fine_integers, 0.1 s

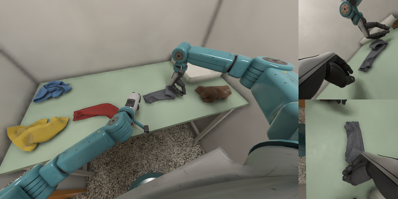R 456 -350 853, -57 -42 -71, 57 42 -71, 0, tips 14 39 124, 22 51 126, 4 53 126. L 482 -94 857, 44 -24 -87, -76 42 -50, 8, tips 15 -35 124, 21 -58 125, 4 -58 125. Base. Head -22 52. Camera 158 -28 1304, 57 -23 -79, -38 -93 0
45614,-34964,85300,-11799,-23450,9684,0,1353,3858,12420,2193,5137,12591,374,5335,12558,48155,-9448,85688,-14227,24096,-6411,757,1486,-3548,12412,2083,-5784,12533,403,-5826,12539,0,0,0,-3847,9085

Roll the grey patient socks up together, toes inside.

46371,-33886,86469,-10908,-24327,9630,3557,1453,1858,12420,2193,7437,12691,374,6935,12458,48151,-9441,85688,-14227,24096,-6413,744,1465,-3528,12392,2081,-5803,12539,407,-5818,12478,14,-7,0,-3817,9085
